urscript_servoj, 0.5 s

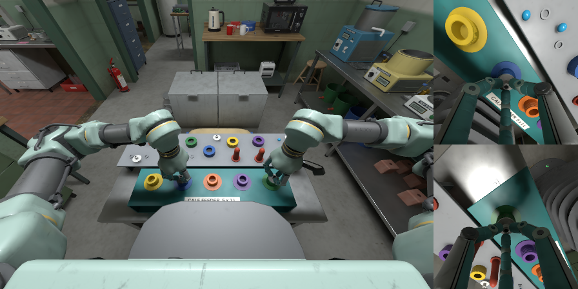R joints 84 52 -90 135 -131 108 112, 352 -214 141, 0 0 -100, -46 89 0, 13, tips 0 -14 146, 13 8 146, -12 8 146. L joints 72 36 -76 133 -144 128 41, 351 133 140, 0 0 -100, 99 -14 0, 13, tips 0 15 145, 12 -7 145, -13 -8 146. Torso joints 368. Base. Head 0 50. Camera 103 -1 618, 64 0 -77, 0 -100 0
servoj([1.4660, 0.9072, -1.5740, 2.3642, -2.2855, 1.8913, 1.9476]) # right
rq_move(231) # right
set_thumb([0.000, -0.014, 0.146]) # right
set_index([0.013, 0.008, 0.146]) # right
set_middle([-0.012, 0.008, 0.146]) # right
servoj([1.2596, 0.6298, -1.3252, 2.3289, -2.5125, 2.2287, 0.7208]) # left
rq_move(231) # left
set_thumb([0.000, 0.015, 0.145]) # left
set_index([0.012, -0.007, 0.145]) # left
set_middle([-0.013, -0.008, 0.146]) # left
set_torso([0.368])
set_base([0.000, 0.000, 0.0000])
set_head([0.0015, 0.8730])

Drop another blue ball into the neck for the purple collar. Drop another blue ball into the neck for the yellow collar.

servoj([1.5779, 0.9175, -1.6308, 2.0930, -2.1764, 1.8406, 1.5493]) # right
rq_move(187) # right
set_thumb([0.000, -0.027, 0.147]) # right
set_index([0.023, 0.014, 0.147]) # right
set_middle([-0.023, 0.014, 0.147]) # right
servoj([1.3316, 0.7205, -1.3181, 2.1690, -2.4284, 2.1721, 0.4555]) # left
rq_move(187) # left
set_thumb([0.000, 0.027, 0.146]) # left
set_index([0.023, -0.013, 0.146]) # left
set_middle([-0.023, -0.014, 0.146]) # left
set_torso([0.369])
set_base([0.000, 0.000, 0.0002])
